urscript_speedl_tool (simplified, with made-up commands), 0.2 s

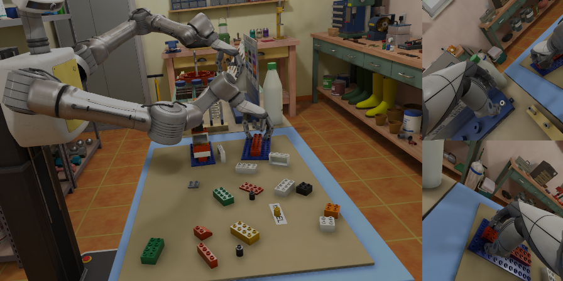R 129 485 1212, 0 100 0, 98 0 -19, 42, tips 14 23 133, 26 81 135, 7 81 135, -11 46 63. L 51 292 1446, 0 100 0, -99 0 17, 44, tips 14 -21 134, 26 -81 135, 7 -81 135, -11 -44 71. Base. Camera 520, -4 37 93, 100 9 0

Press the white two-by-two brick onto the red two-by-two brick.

right: speedl(in_tool([-0.033, 0.013, -0.071, 0.00, 0.00, 0.00]), a=5)
right: rq_move(145)
right: set_thumb([0.002, 0.007, 0.001])
right: set_index([-0.003, -0.006, 0.000])
right: set_middle([0.000, -0.012, 0.000])
right: set_ring([0.000, -0.001, 0.017])
left: speedl(in_tool([0.000, 0.000, 0.000, 0.00, 0.00, 0.00]), a=5)
left: rq_move(147)
left: set_thumb([0.000, 0.000, 0.000])
left: set_index([0.000, 0.000, 0.000])
left: set_middle([0.000, 0.000, 0.000])
left: set_ring([0.000, 0.000, 0.000])
set_base([0.000, 0.000, 0.00])
